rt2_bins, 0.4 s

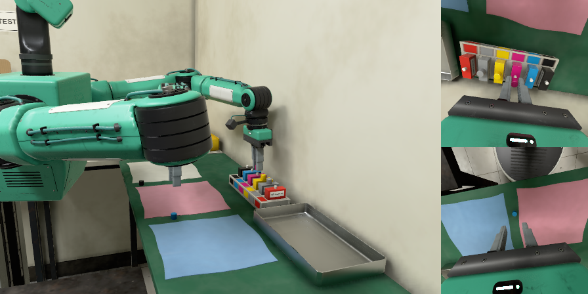R 400 -99 111, 0 0 -100, -23 97 0, 34. L 655 67 92, 7 -1 -100, -22 98 -2, 14. Base. Camera 409 -997 428, 12 96 -25, 99 -11 2

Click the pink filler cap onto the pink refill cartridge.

0 128 128 128 128 128 128 176 128 129 125 128 128 128 254 128 128 128
